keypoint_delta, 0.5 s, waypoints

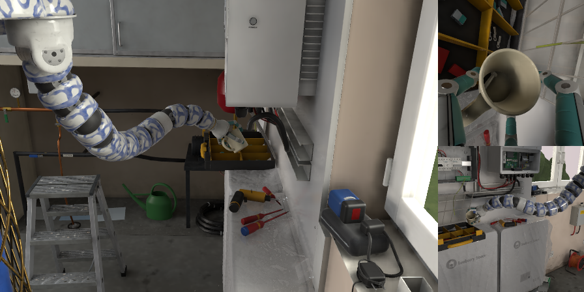R 100 651 1784, 76 55 36, 65 -70 -30, 79, tips 0 -60 146, 39 23 146, -32 19 146. Camera 800, 1 36 93, 100 -2 0

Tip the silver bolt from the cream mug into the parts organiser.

R502495529512493486484497535t499518499i496493499m510487496
